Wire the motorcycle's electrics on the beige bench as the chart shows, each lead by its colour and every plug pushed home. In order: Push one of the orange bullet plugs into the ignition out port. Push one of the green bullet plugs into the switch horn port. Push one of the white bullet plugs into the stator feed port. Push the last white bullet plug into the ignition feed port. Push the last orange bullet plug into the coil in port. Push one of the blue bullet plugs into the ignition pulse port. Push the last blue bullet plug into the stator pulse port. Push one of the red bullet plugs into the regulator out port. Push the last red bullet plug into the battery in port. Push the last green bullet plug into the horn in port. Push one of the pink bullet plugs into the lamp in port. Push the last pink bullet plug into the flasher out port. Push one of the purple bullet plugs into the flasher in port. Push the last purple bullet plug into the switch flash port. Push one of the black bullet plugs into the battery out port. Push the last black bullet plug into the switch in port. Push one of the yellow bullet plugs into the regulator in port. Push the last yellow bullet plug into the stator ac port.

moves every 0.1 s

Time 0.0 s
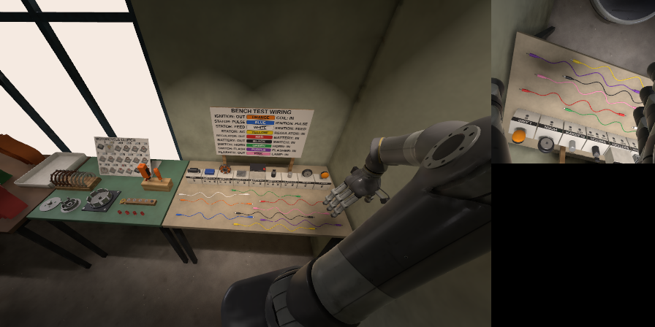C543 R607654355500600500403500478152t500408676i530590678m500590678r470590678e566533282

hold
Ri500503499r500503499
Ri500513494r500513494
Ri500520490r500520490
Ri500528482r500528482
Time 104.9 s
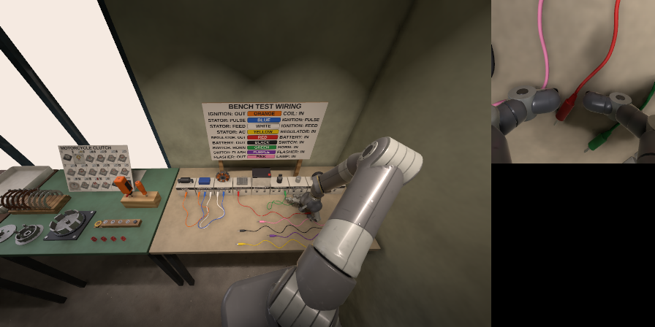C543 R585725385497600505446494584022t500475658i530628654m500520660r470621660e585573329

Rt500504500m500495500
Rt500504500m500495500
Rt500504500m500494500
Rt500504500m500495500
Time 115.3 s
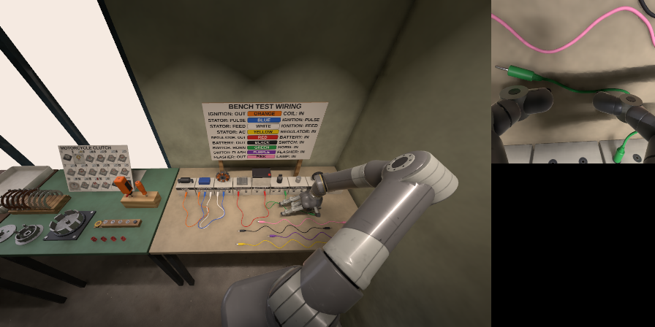C543 R580720388490599512401490497041t500467658i530624657m500531660r470625657e597575318

R515493496495532500500
R515496494494536500500
R515498494494536500500
R515499494494534499500
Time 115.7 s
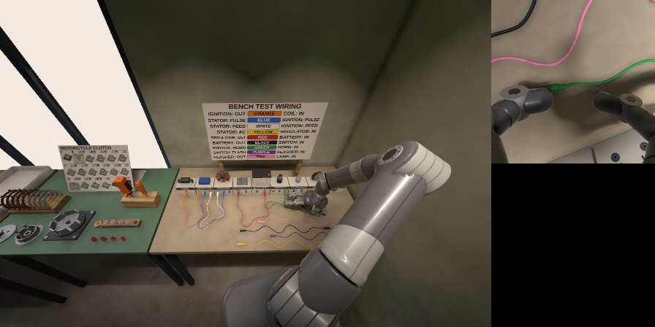C543 R588718385495600507417492555041t500467658i530624657m500531660r470625657e591570320

R512500496495528499500
R508501498496521499500
R504502498497514500500
R501502499499508500500
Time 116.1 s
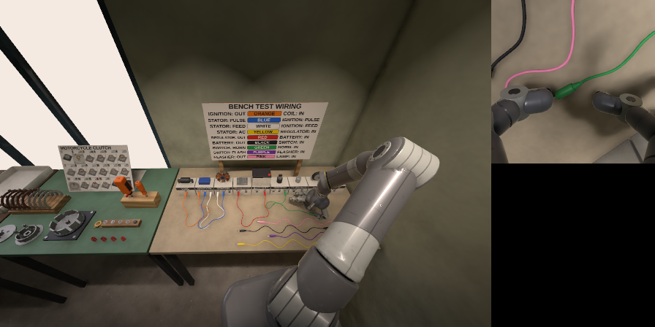C543 R591718384497600503437496578041t500467658i530624657m500531660r470625657e587569323

hold
R500501500500501500500
hold
R500500500
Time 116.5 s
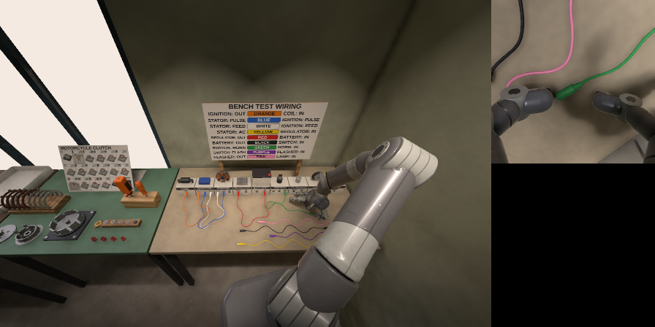C543 R591719384498600503439496579041t500467658i530624657m500531660r470625657e587569324

Rt500497500m500503500
hold
Rt500497500m500503500
hold
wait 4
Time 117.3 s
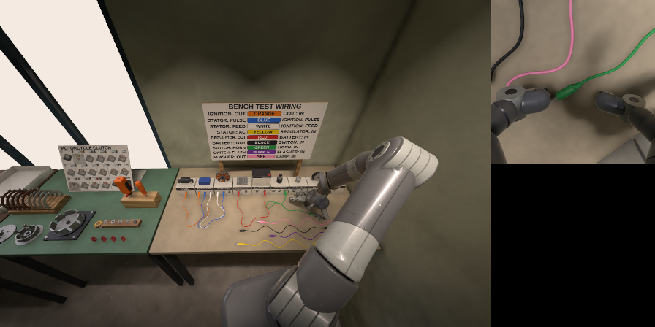C543 R591718384498600503439496579047t500464658i530624657m500534660r470625657e587569324

R498507502500503500500t500504500m500495500
R497513504500506500500
R498515503500506500500t500503500m500495500
R499513502500504499500t500506500m500495500
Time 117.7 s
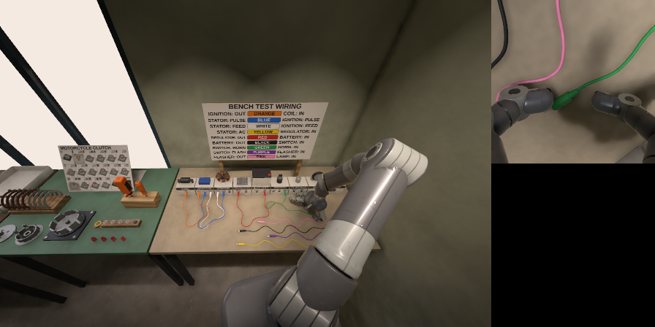C543 R590724385498600503445496583039t500467658i530624657m500529660r470625657e587572327

R499508501500502499500m500495500
R500504500500501500500m500495500
Rt500503500m500495500
Rt500503500m500495500
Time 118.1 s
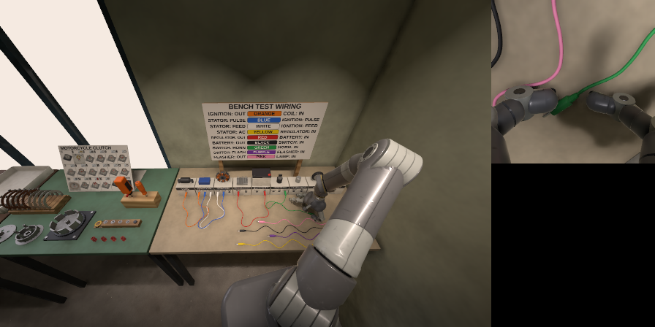C543 R590725385498600503446497584028t500472658i530624657m500523660r470625657e586574329

Rt500503500m500495500
Rt500503500m500495500
Rt500504500m500495500
Rt500504500m500495500
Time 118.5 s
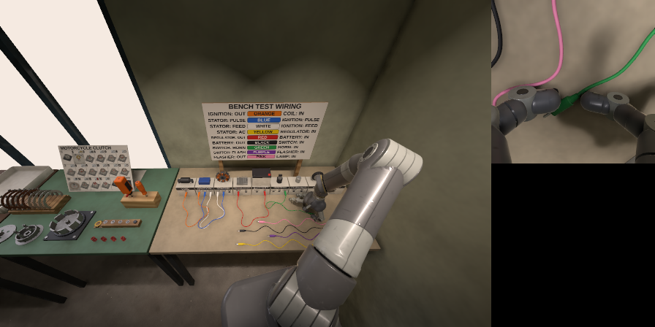C543 R590725385498600503446497584019t500475658i530624657m500517660r470625657e586574329

Rt500504500m500495500
Rt500504500m500495500
Rt500504500m500495500
Rt500504500m500495500
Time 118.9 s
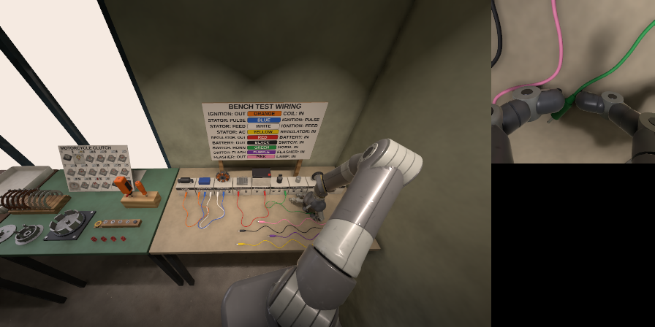C543 R590725385498600503446497584010t500479658i530624657m500512660r470625657e586574329

Rt500505500m500495500
Rt500502498i500499501m500496497r500499501
Ri500497503m500496497r500496503
Rt500503498i500495505m500494497r500495504
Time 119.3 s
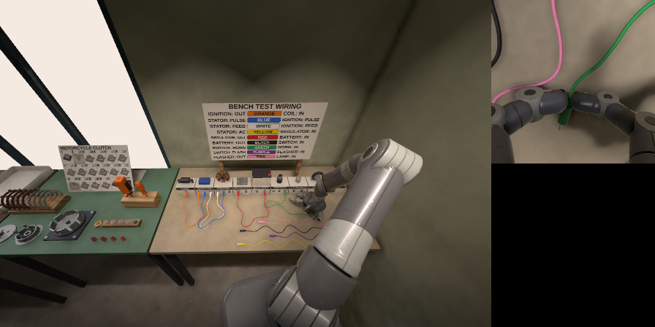C543 R590726385498600503446496584003t500482657i530624658m500508659r470624658e586574329

Ri500495504m500496499r500494505
Ri500497502r500495504
Ri500498502r500495504
Rt500503500i500495504r500495503
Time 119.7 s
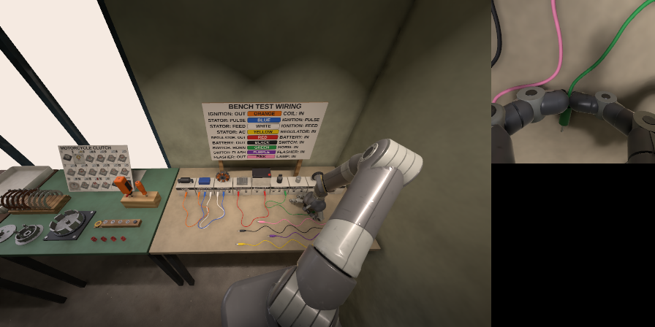C543 R590726385498600503446496584000t500483657i530619662m500506658r470616664e586574329

R500498500m500497499r500496503
R500494501i500498502
R500490501t500503499i500499501m500496498
R501485500500499500500t500503499i500499501m500495498r500497502
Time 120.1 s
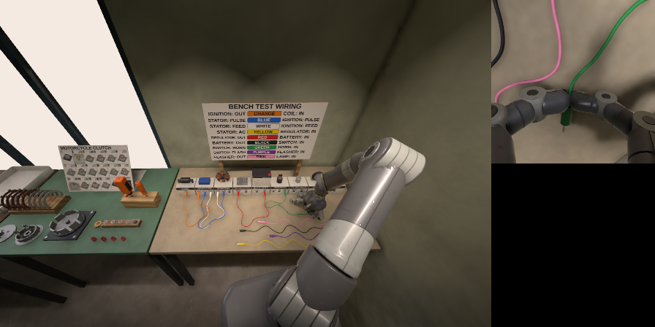C543 R590723385498600503446496584000t500484657i530616665m500506659r470613666e586572328

R505478503500494500500t500504498i500499500m500494497r500496503
R509473507499488500500m500493496r500495503
R516476511498478501500t500505498i500499500m500492496r500495503
R522484513498468501500
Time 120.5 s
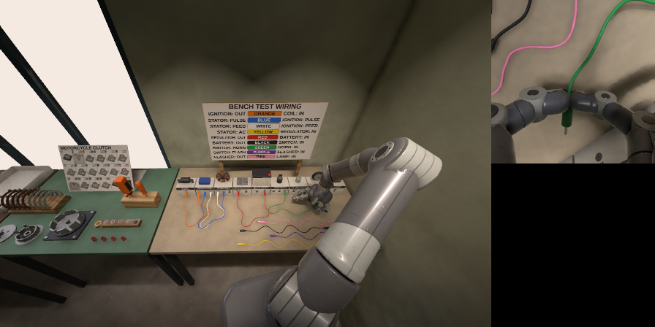C543 R596712389497600501425497566000t500485657i530609669m500506659r470608669e588569323

R526494513498464501500t500506497i500504497m500491495
R526500514498464501500t500507497i500506496m500490494
R523507515498465500500m500489494
R519512517499467499500t500508496m500488493r500501500e511528509
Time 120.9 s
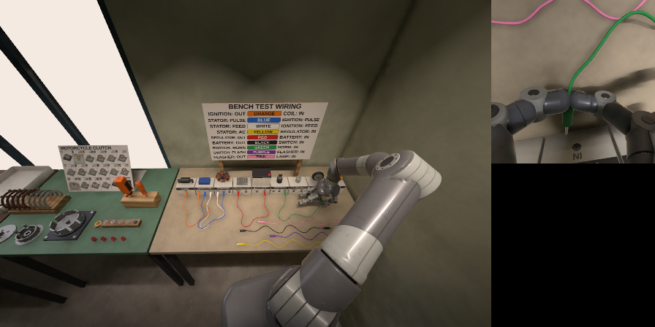C543 R606712394497600497403497523000t500485658i530612667m500506660r470607670e595578323

R511514521499476499500m500487492
R506513522499485499500t500509495m500486491
R501509518500491499500r500499500
R499505511501495499500
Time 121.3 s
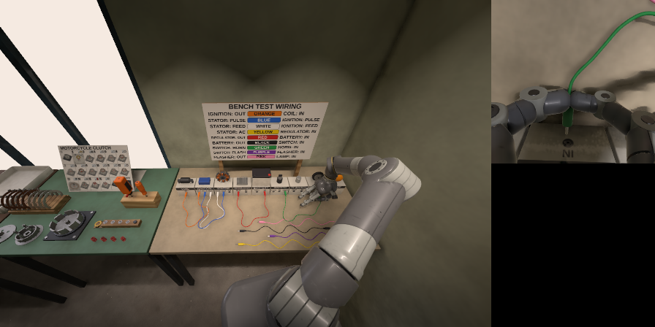C543 R609718403498600494400498495000t500485658i530614666m500506660r470607670e596589329

R500502505t500510494m500484490r500499500
R500501501500500500500t500511494m500483489r500499501
Ri500499500r500498501
Rt500512493i500499501m500482488
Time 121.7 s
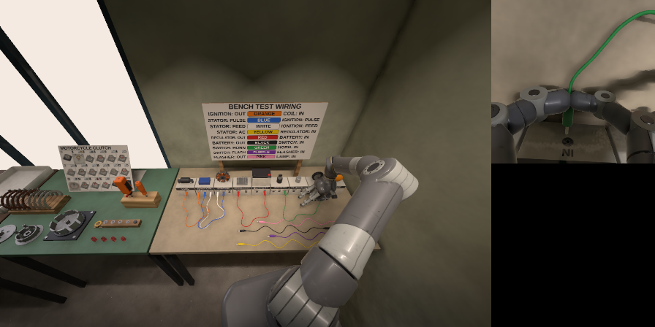C543 R609718404498600494400498494000t500486658i530612667m500506660r470605671e596591330

R499499501m500481487r500497501
R498499504
R498500507t500513492i500501499m500480486r500498501
R499501507
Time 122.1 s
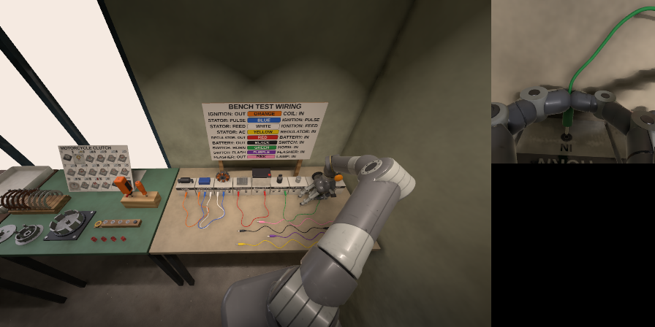C543 R608718406499600494400498494000t500486658i530610669m500506660r470603672e595591331

R499501506t500514491m500478485r500497502
R499501506i500501499m500478484
R499502506501499500500
R499498506504497500500t500516490i500502498m500476483r500497502
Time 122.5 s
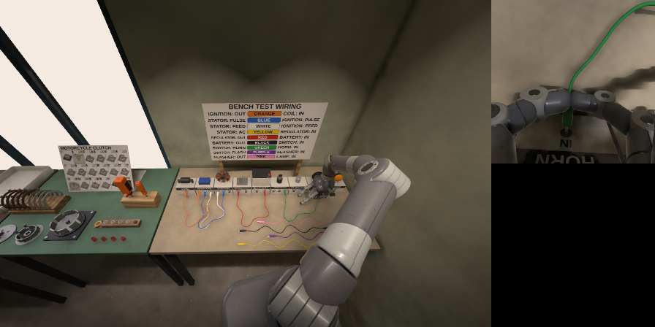C543 R608719409499600495400498493000t500486658i530606672m500506660r470600673e594593332

R499493507507496501500
R499491509508496501500i500503498m500475482r500497502
R498492509506496500500t500518488m500474480r500497501
R497492512505497500500
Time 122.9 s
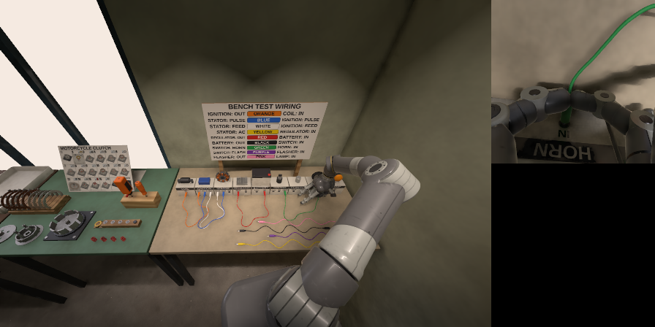C543 R607717410498600503401498487000t500486659i530605672m500505661r470597676e596591329

R498493513503499500500
R499495513t500519487i500503498m500473479r500499501
R499495512
R498495513
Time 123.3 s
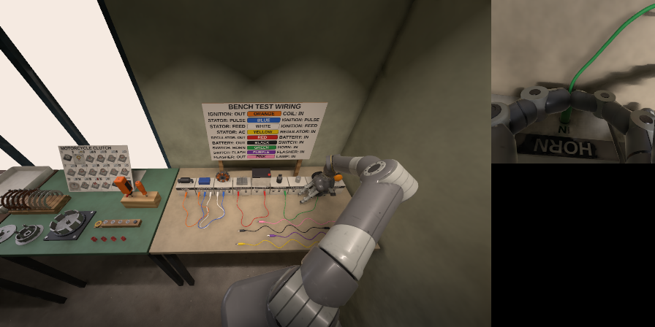C543 R608717412497600503401498488000t500486660i530605672m500506661r470595676e596592330

hold
hold
R499495507t500516489i500505497m500477482r500502498
R499495502t500503495i500505496m500495492r500514492
R499495500t500487498i500511492m500517498r500517491
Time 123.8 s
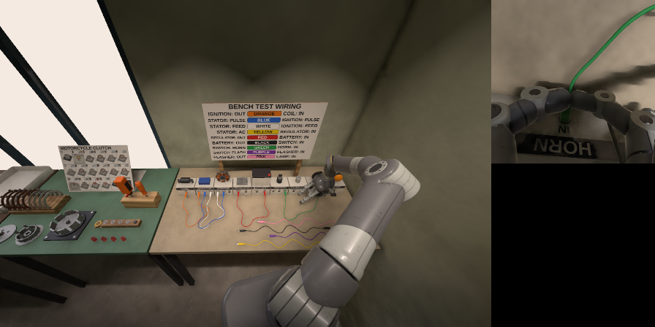C543 R608717411497600504401498487000t500485660i530608670m500506661r470598675e596591329

R499495500t500482499i500516487m500525499r500522486
R500497500t500480500m500526501r500516489
R501500498t500488501i500509492m500514501r500511491
R501500498t500495500r500507494
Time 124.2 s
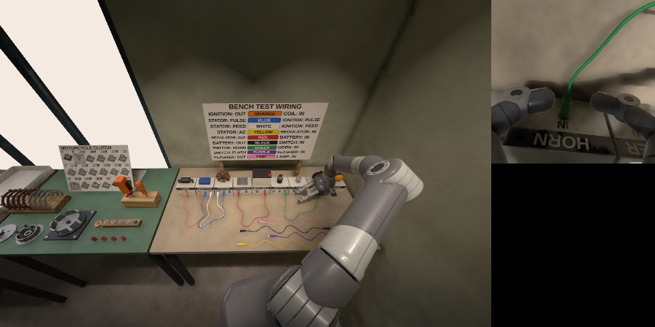C543 R608716411498600505401498487040t500467659i530623658m500530660r470621661e597589328

R500497498
R500491496t500501499
R501485491500501500500
R506479480500505500500r500501499
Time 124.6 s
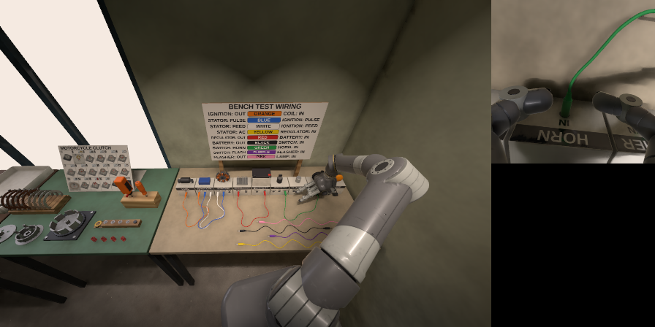C543 R608712409498600505401498488041t500467658i530624657m500531660r470624658e597586325

R512478469500511500500
R519487465499520501500e507480475
R523498465498528501500
R522503469499533501500
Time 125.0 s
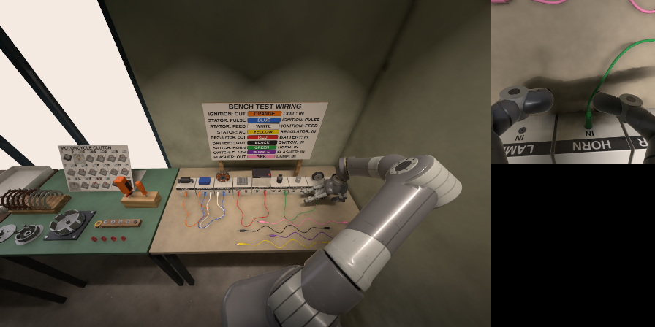C543 R616707394499600505402498517040t500467658i530625657m500531660r470625657e599576316

R518503474499537501500
R515502477499539502500
R514502480499541502500
R514503481499542501500
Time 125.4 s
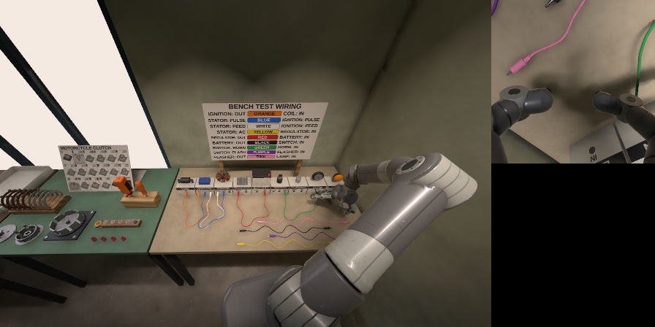C543 R623708383499600505429496571040t500467658i530625657m500531660r470625657e598572312

R513503482499541501500
R512506482499538501500e500498498
R513510482499535501500e502501498
R512516483500526501500e503505501
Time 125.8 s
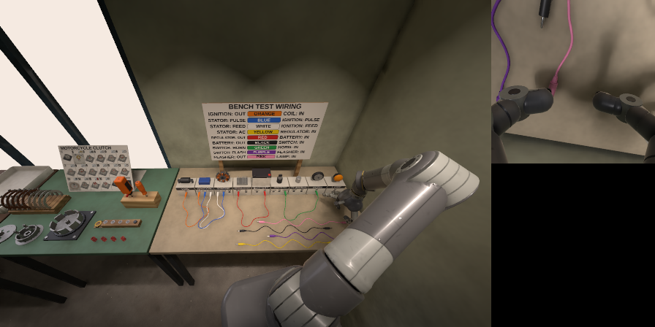C543 R629711375500600503483497598040t500467658i530625657m500531660r470625657e597570312

R507520487500516501500e505509503
R504518492500509500500
R503512496500505500500
R501504498500502500500
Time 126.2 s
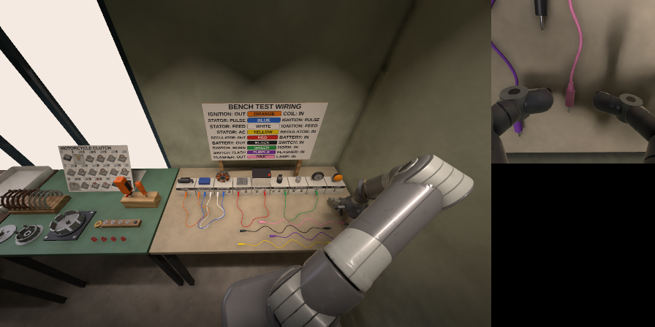C543 R631718371500600504501496600040t500467658i530625657m500531660r470625657e599574313

hold
hold
hold
R499507501t500505500m500495500
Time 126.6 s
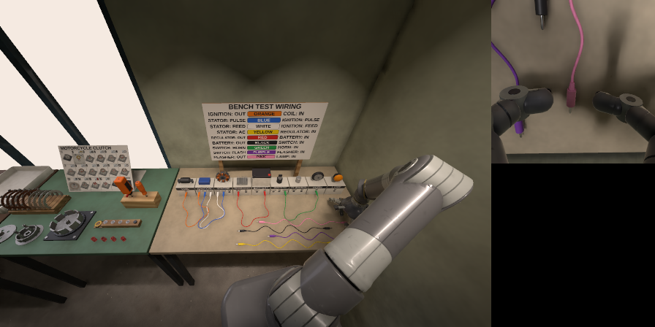C543 R632719371500600504501496600040t500467658i530625657m500531660r470625657e599574313

R498514501500501500500
R499516500t500505500
R500512500t500503500m500495500
R499508500t500503500m500495500
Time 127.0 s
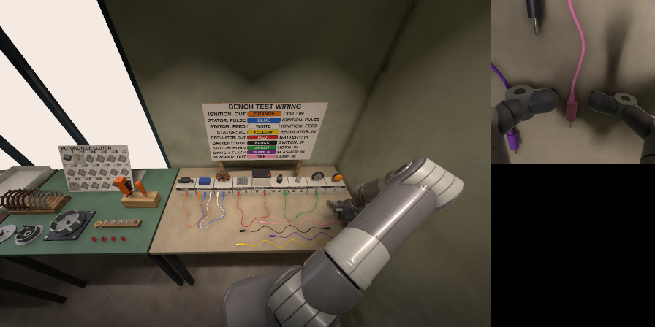C543 R631725371500600503502497600030t500472658i530625657m500525660r470625657e601578315

R500504501
Rt500503500m500495500
R500501500t500503500m500495500
Rt500503500
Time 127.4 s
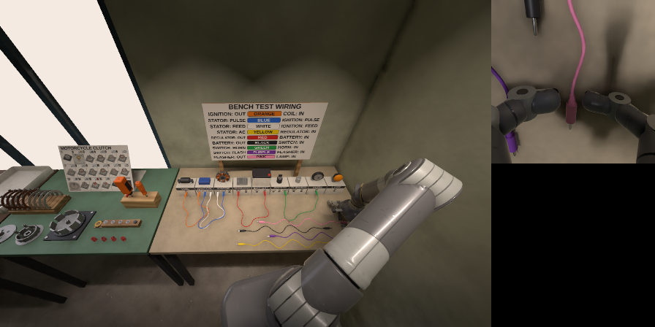C543 R631726371500600503502497600022t500475658i530625657m500520660r470625657e601579316

Rt500504500m500495500
Rt500504500m500495500
Rt500504500m500495500
Rt500504500m500495500
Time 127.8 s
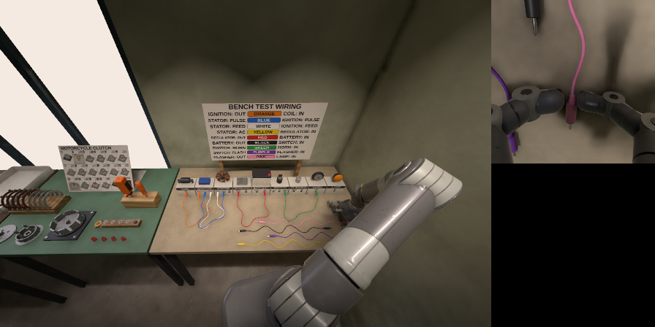C543 R631726371500600503502497600011t500479657i530625657m500513660r470625657e601579316

Rt500504500m500495500
Rt500504500m500495500
Rt500504500m500495500
Rt500504500
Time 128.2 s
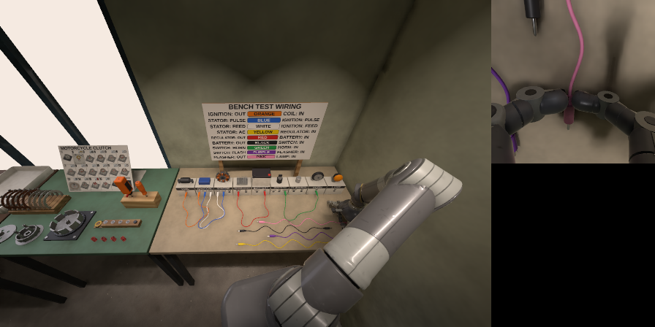C543 R631726371500600503502497600003t500483657i530625657m500509660r470625657e601579316

Rt500501500m500500501
Rt500502499i500498502m500495497r500498502
R500500500i500496504r500495504
R500498500t500503499i500495504m500494497r500494505
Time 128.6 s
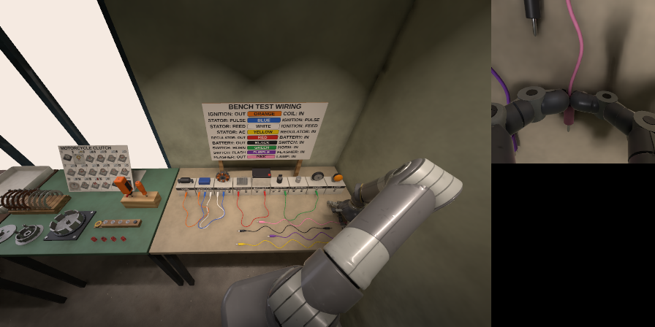C543 R631726371500600503502497600000t500484657i530623659m500506659r470622659e601579316

R500495500i500494505r500494505
R500490500t500503499i500495504r500495504
R500484501500498500500t500504498i500493505m500495497r500494505
R501477506501491500500i500492505m500494497r500493505
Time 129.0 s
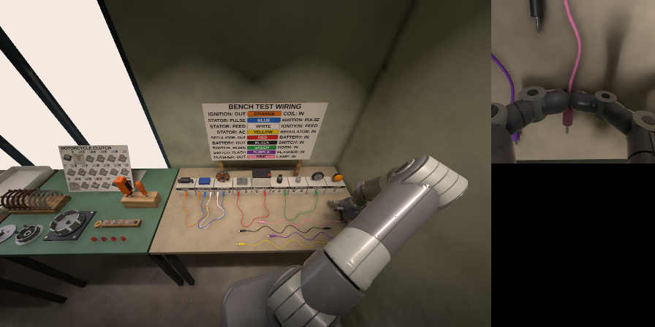C543 R631720372500600504498496600000t500484657i530615665m500506660r470615665e600576315

R502473512501483501500t500505498i500492505m500493497r500493505
R505476518502472502500i500494504m500492496
R507484522503463503500t500506497m500491495r500496502
R508491523503460503500t500507497m500490495
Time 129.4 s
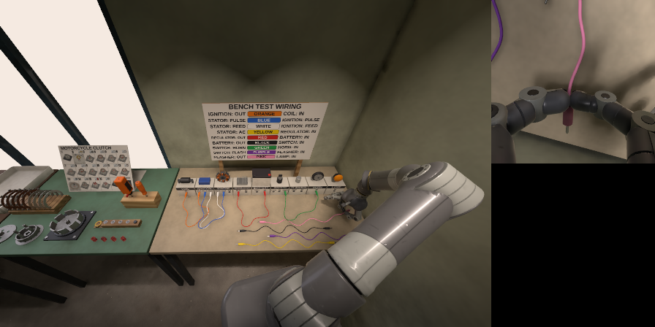C543 R633711380495600506453492588000t500485658i530608669m500506660r470608669e603576310

R507495523503459503500t500507496i500500501m500489494e517527497
R506500523502460503500t500508496i500501500m500489493r500501500e517534501
R507505523502461504500m500488492e513539508
R506508524501461504500t500508495i500500499m500487492e511546512
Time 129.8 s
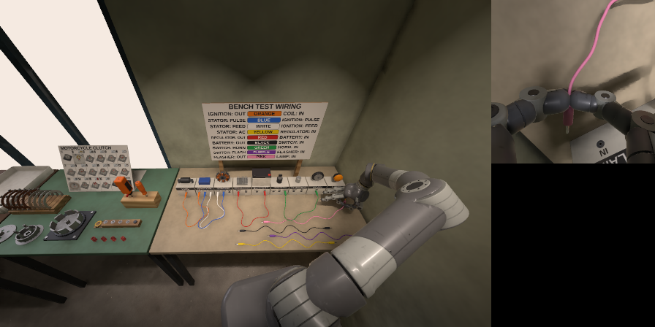C543 R636711389486599504415486550000t500485658i530609669m500506660r470609669e609590311

R505510524501461503500e508551514
R504512524501467503500t500510495i500499500m500485491r500499500e499549522
R502514526500476502500e488543531
R500513524500484501500t500511494i500498502m500484489r500498501e483532530
